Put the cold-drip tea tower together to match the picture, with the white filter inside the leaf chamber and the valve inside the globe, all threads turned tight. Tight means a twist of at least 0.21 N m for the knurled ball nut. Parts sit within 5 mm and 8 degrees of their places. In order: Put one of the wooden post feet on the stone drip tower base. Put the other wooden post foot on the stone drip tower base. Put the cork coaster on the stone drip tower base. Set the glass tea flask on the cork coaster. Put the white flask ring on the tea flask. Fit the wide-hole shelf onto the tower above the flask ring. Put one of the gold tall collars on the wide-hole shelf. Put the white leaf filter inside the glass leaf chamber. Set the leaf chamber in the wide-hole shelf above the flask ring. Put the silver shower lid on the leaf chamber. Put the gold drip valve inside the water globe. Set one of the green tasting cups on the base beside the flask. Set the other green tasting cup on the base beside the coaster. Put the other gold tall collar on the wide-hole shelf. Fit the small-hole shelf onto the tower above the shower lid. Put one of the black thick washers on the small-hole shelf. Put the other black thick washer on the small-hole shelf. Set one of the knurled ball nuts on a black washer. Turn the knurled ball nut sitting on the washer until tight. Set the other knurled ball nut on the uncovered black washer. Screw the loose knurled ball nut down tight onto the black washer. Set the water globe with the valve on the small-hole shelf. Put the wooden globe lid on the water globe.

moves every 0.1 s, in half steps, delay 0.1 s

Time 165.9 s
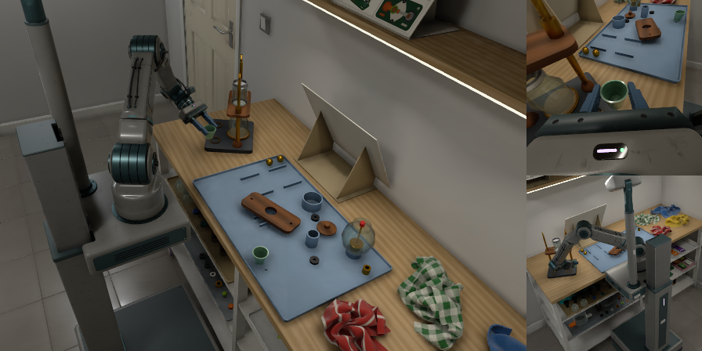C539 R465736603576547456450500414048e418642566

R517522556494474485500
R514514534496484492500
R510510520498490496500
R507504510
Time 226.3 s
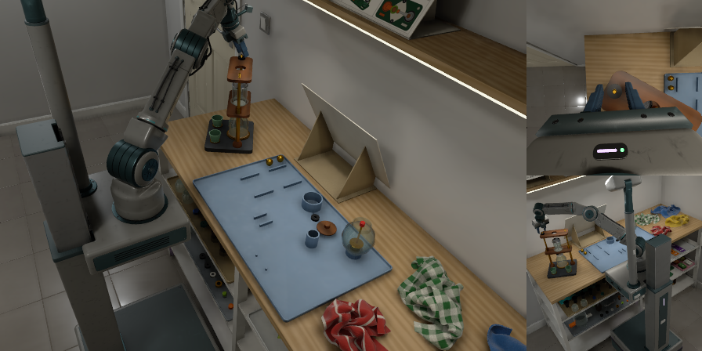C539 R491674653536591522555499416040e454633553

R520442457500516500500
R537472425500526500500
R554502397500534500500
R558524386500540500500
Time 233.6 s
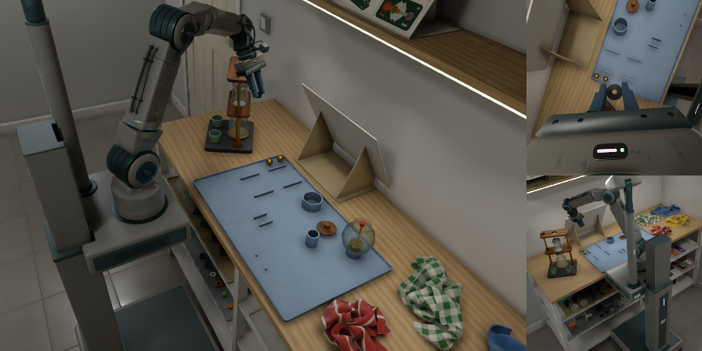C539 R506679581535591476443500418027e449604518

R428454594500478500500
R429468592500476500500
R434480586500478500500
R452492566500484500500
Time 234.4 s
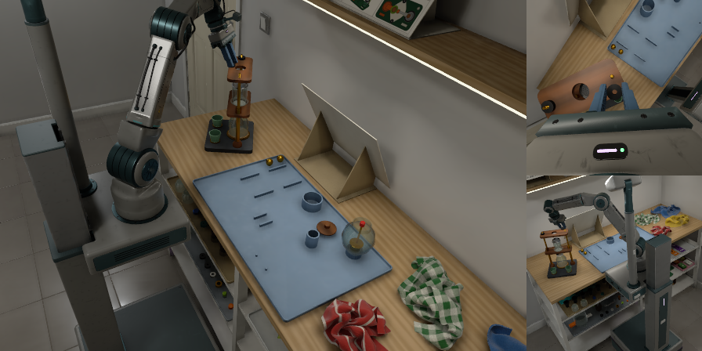C539 R483669611539591485466499406027e444610533

R498500503502498501500
hold
R501500498
hold
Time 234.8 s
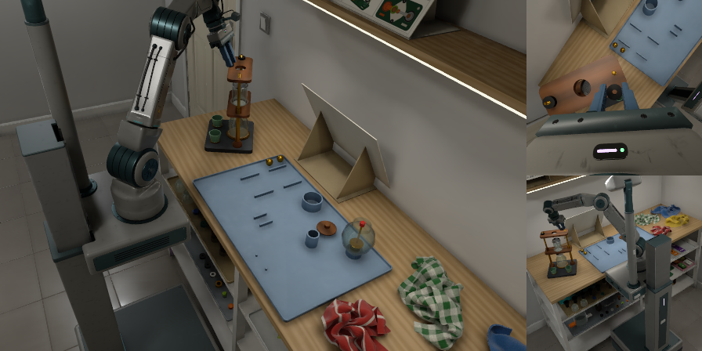C539 R482669612540591486467500406027e444611533

hold
hold
R512502494
R523506490
R539512485
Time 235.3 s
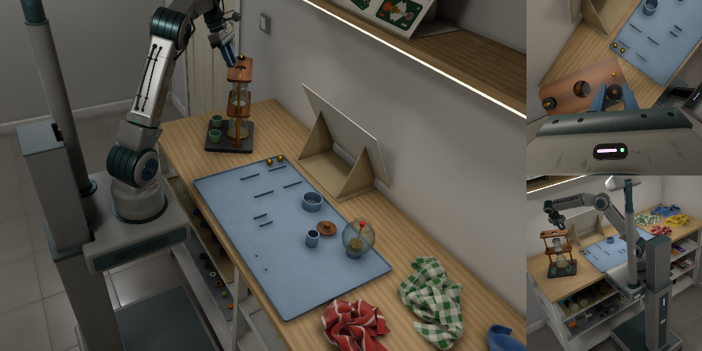C539 R483669611540591486467500406027e444610533

R546516483
R534520486
R517522491
R504518498
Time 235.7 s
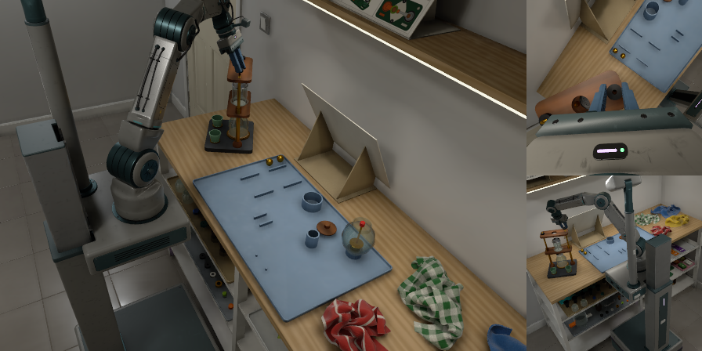C539 R491673608539591486467500406027e447610531

R500514500
R500510500
hold
hold
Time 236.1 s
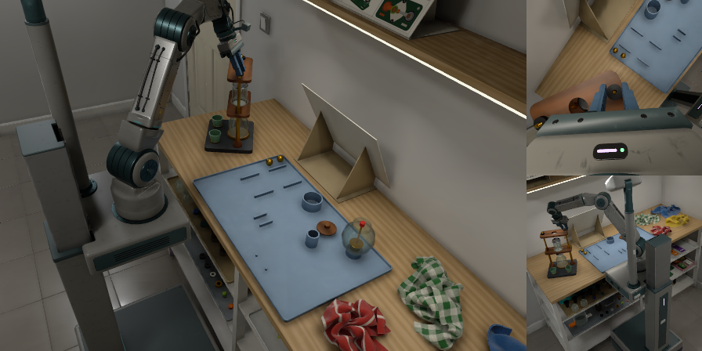C539 R491676608539591486467500406027e448610531

hold
R500506500
R500512500
R500516500
R500516500
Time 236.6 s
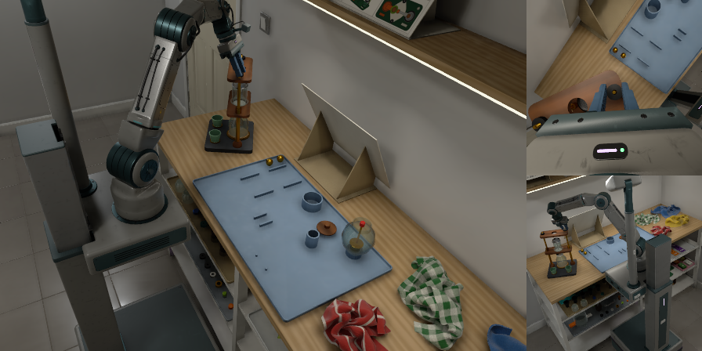C539 R491677608539591486467500406027e448611532

hold
hold
hold
R501502498500500500512
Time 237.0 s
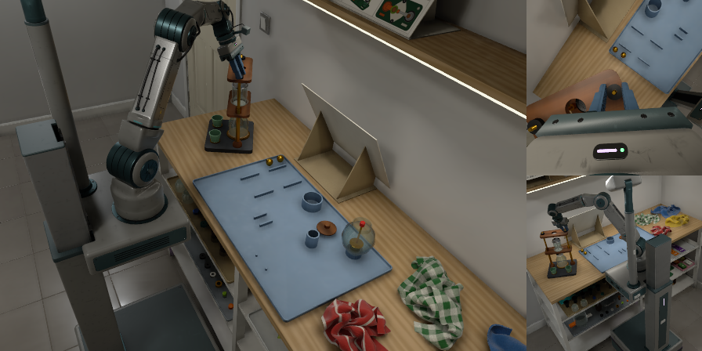C539 R491679608540591486467500406027e448611532

hold
hold
hold
R500490500
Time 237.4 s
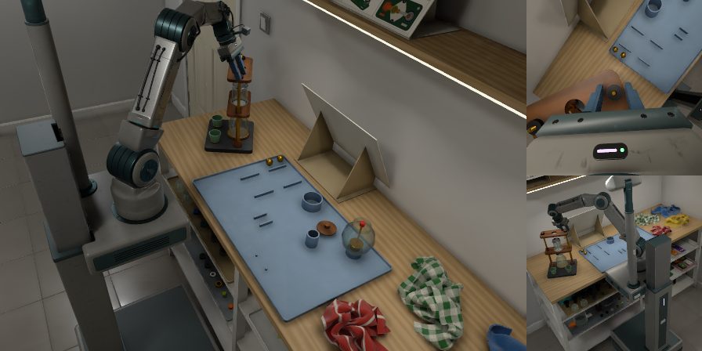C539 R491679608540591486467500406039e448611532

R500474500
R500454497
R499436494
R506446479498498496500
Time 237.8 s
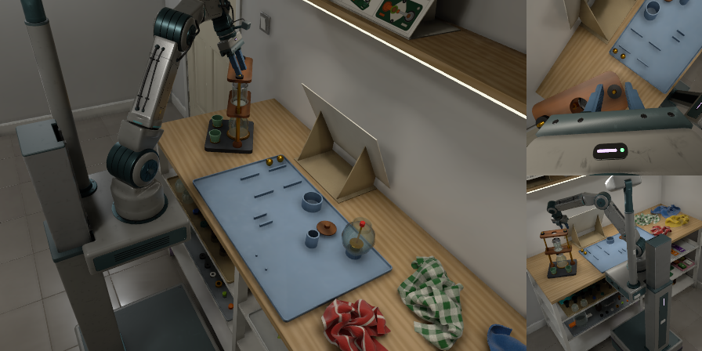C539 R491672608540591486467500406039e447610531

R515480458498494493500
R527522435496486489500
R544550420495480486500
R562566419496472482500
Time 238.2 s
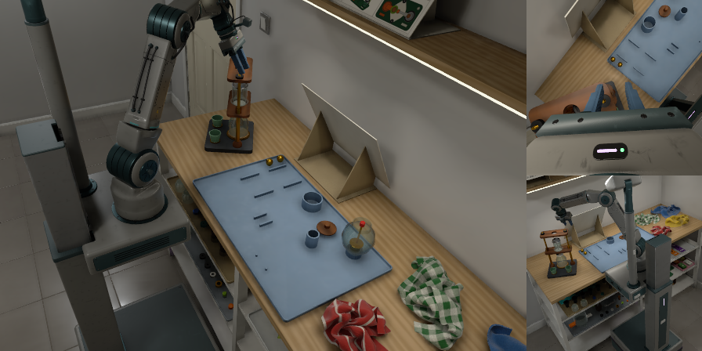C539 R495671598546588487474500404039e445606524

R581574434497464480500
R597572459497456480500
R609568486498450483500
R611568507501448486500
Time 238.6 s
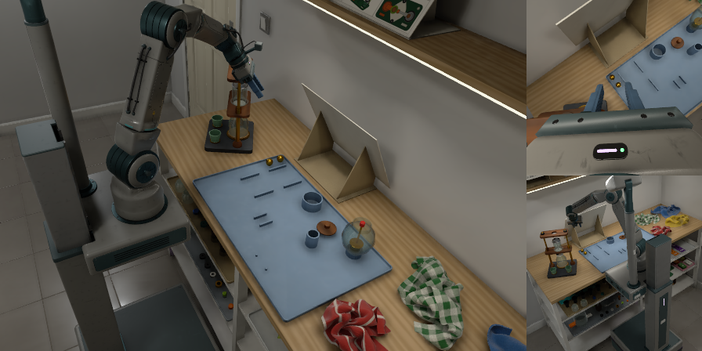C539 R513685587559581500501500400039e445601514

R607574519503450487500
R590588521504460488500
R564606519503472492500
R537620514502482494500
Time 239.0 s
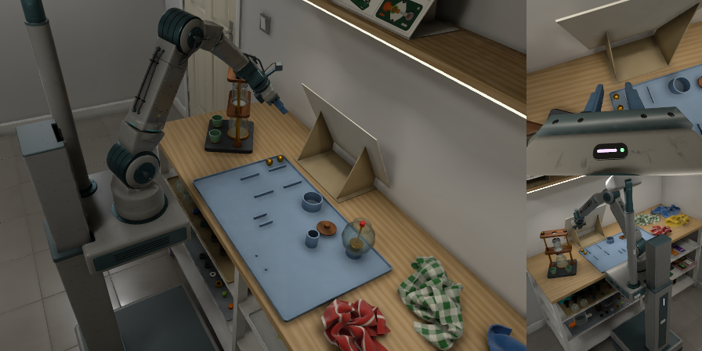C539 R533702590562575520532500405039e455606517

R517628508
R504628505
R499624504
R500602503
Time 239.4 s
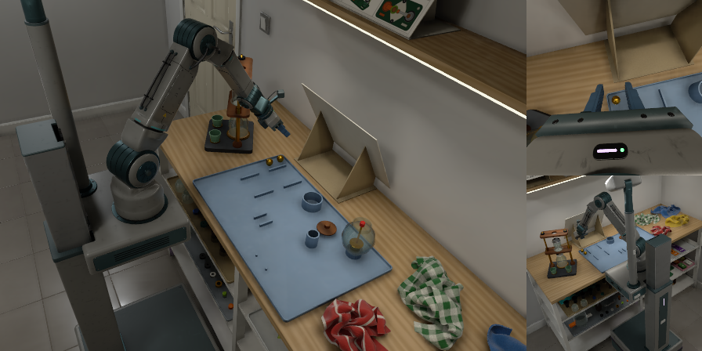C539 R536729591562575524537499407039e461616531

R502572501
R502538501
R500514500
hold
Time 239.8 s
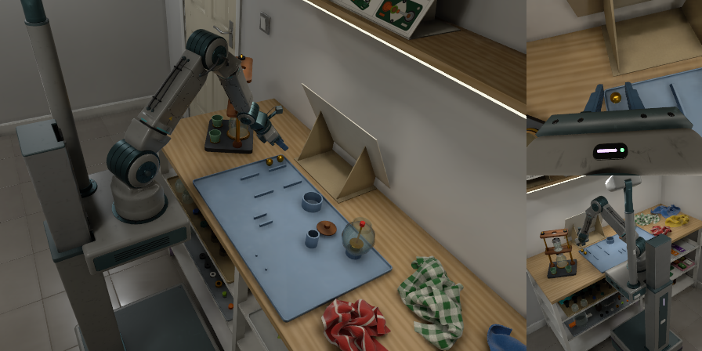C539 R536742591562574524537499407039e469626537

hold
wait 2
R498516499
R496534499
R496554499
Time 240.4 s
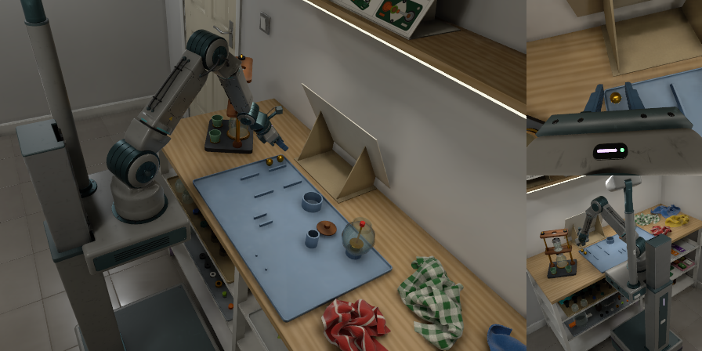C539 R536743591562574524536500407039e469626537

R497560500
R500552500
R500534500
R500516500
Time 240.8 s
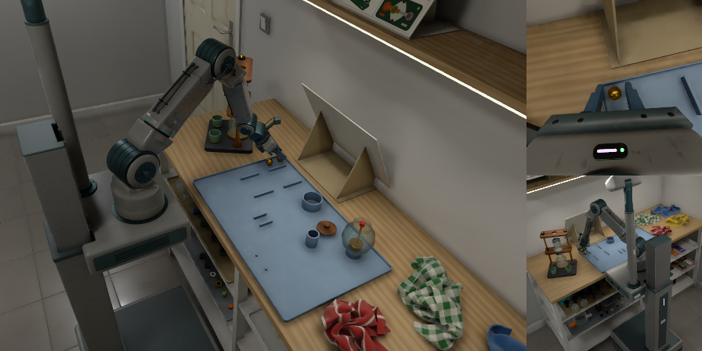C539 R535754591562574524536499407039e475634540

hold
hold
hold
R500498500500498500494
hold
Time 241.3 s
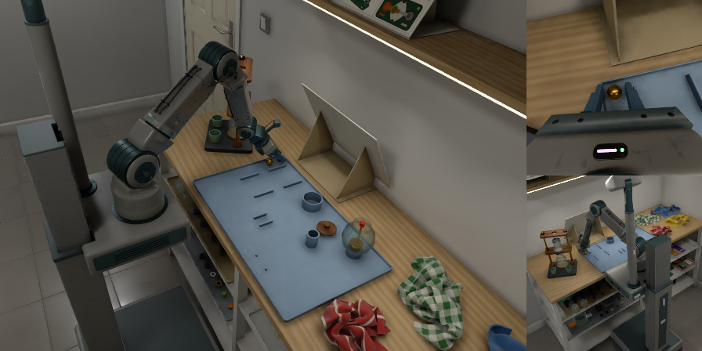C539 R535756591562574524536499407039e476635541

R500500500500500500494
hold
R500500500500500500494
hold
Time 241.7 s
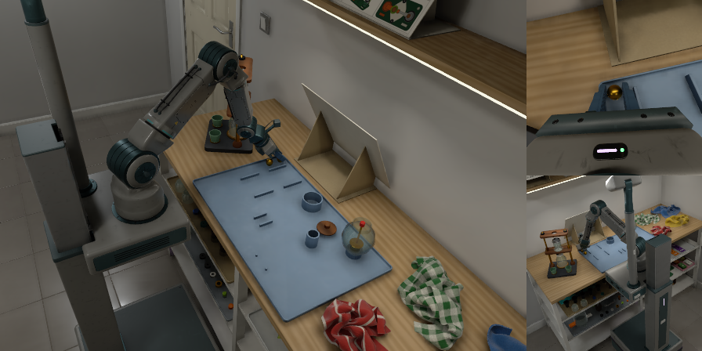C539 R535756591562574524537499407028e476635540

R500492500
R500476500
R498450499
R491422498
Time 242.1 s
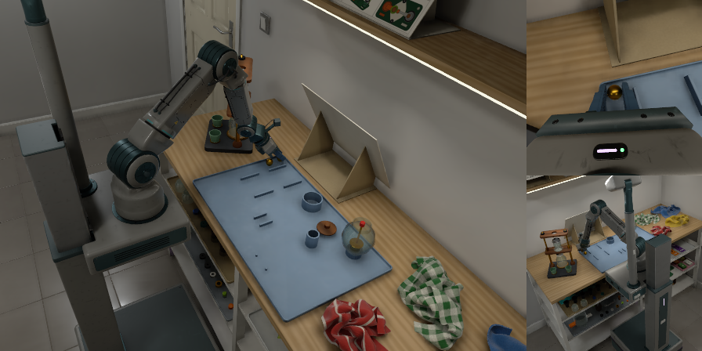C539 R535754591562574524537499407028e475634540

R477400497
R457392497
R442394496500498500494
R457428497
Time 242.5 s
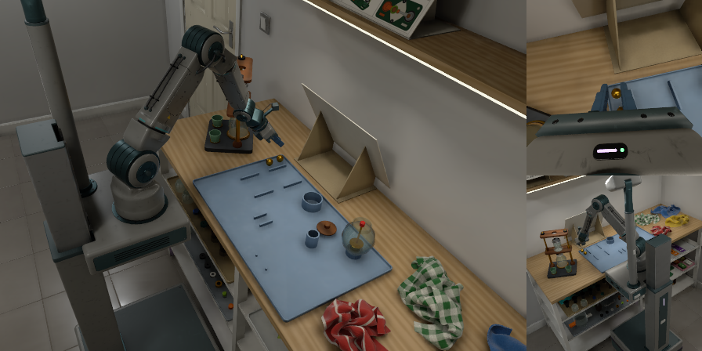C539 R531735591562574525537500407022e464620535

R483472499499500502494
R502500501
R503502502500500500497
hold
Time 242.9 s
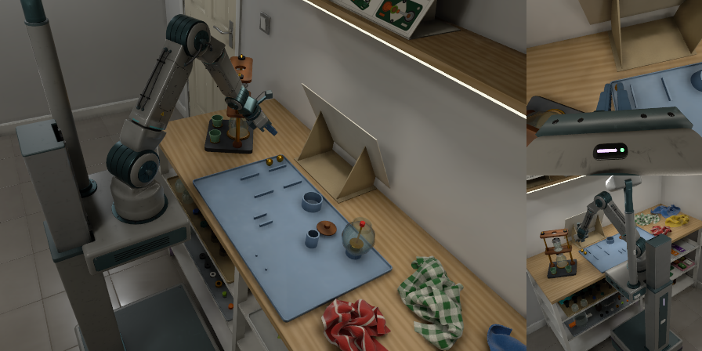C539 R525726591562575525538500407010e457614531

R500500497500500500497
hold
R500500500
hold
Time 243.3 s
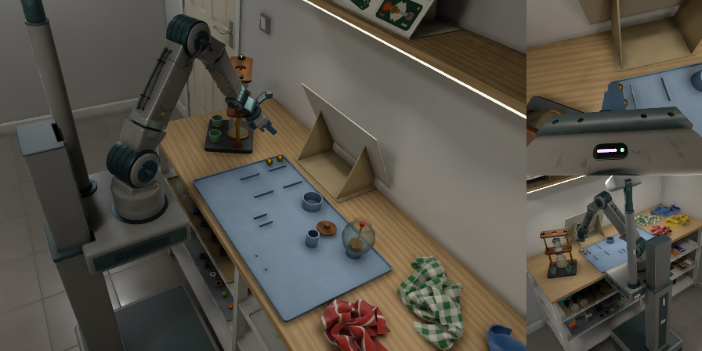C539 R525726590562575525538500408000e457614531

R500500500500500500535
R504506498500504500500
R508514499500512503500
R520528500500524507500
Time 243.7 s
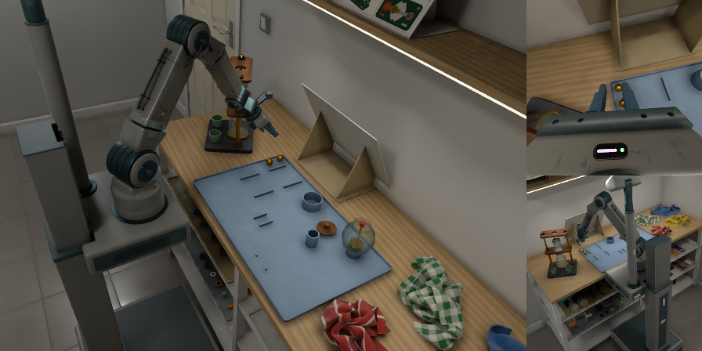C539 R526727590562575524536500407035e457614531

R530546500499540512500
R537558498497550513500
R538562496498552516500
R531550499500542513500
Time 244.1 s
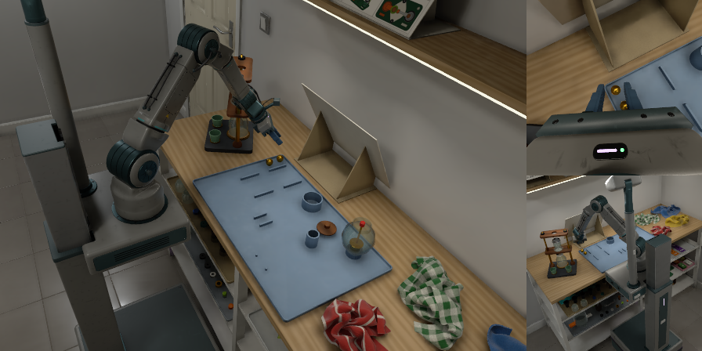C539 R532737590560580505508500400035e463622538

R521534499501530508500
R508516499499516504500
R503506500
hold
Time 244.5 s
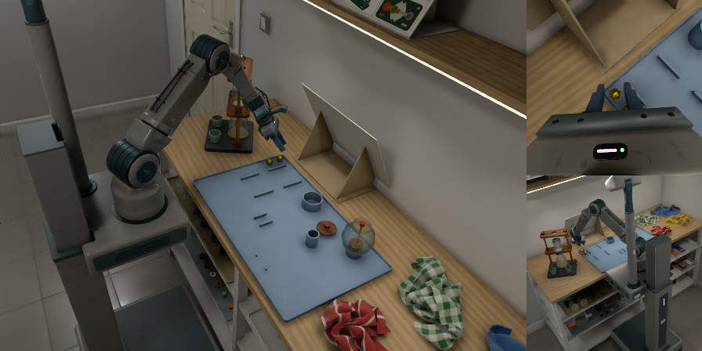C539 R536743590555583494489500401035e470631542

hold
hold
R498516499
R497534500501502498500
R499554502
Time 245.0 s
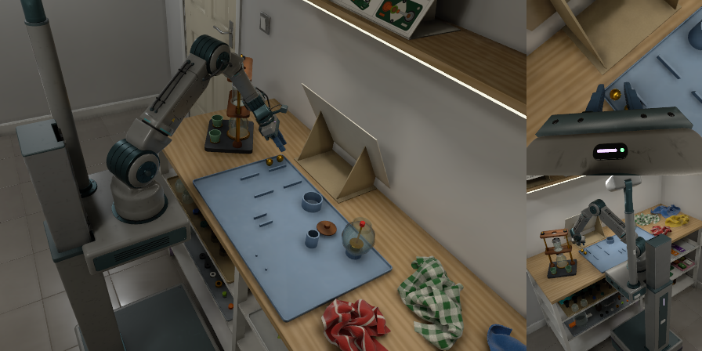C539 R536744590555583494489500401035e470632542

R500560503
R501552498
R500534500
R498516499
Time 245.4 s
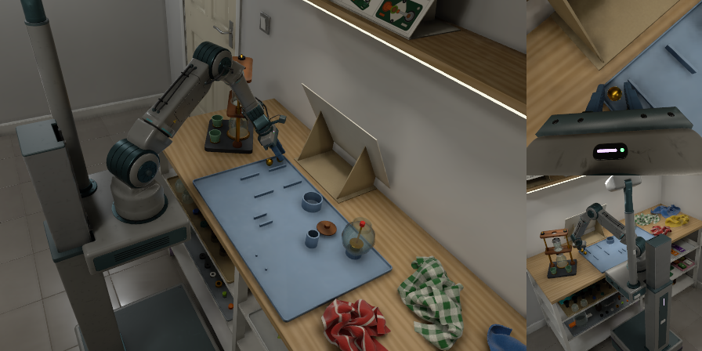C539 R536755590556583494488500401035e471639547

hold
R500500500
hold
R500498500500500500494
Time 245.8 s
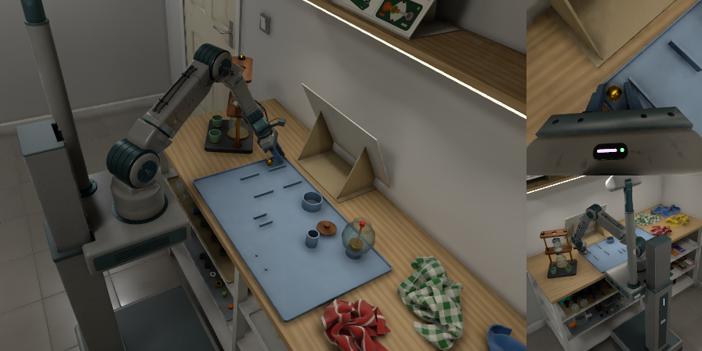C539 R536757590556583494488500401035e471640548

hold
R500500500500500500494
R500500500
R501498498
R506484499
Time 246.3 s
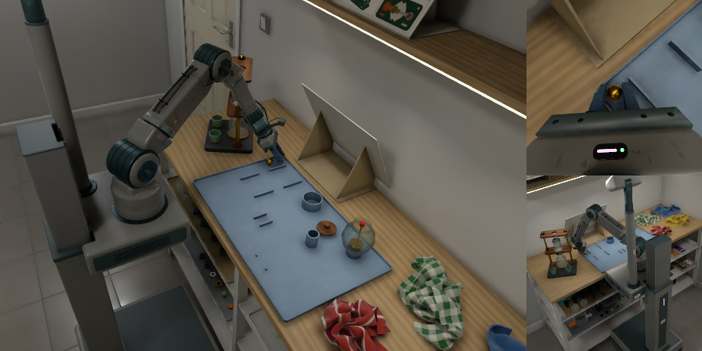C539 R536757590556583494488500401028e471640548

R511466496
R513438490500498500500
R506416482500496500500
R475406473500492500500
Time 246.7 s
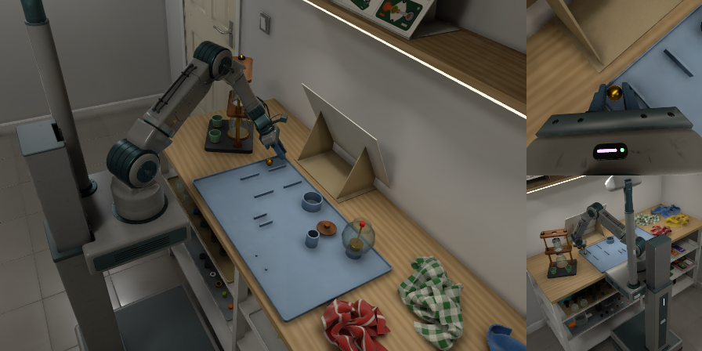C539 R538751589556583494489500401028e472636545

R441410465500488500500
R416416461500484500500
R408418459499484502500
R406420458499484502500
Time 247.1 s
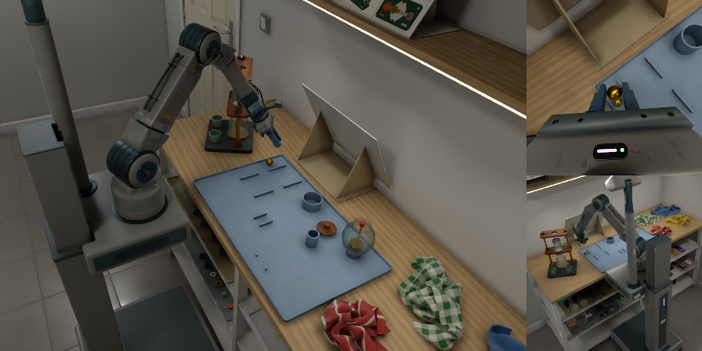C539 R528732583557582499497501400028e462619534

R406418458499484502500
R408416465500482500500
R410412476500482500500
R414406494499480502500
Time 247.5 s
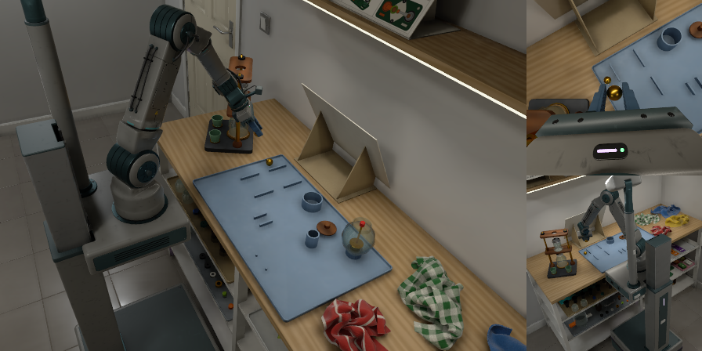C539 R509715575556583506509501400028e447603517

R418402515499480502500
R430400539499480502500
R444400560500480500500
R457406578500480500500
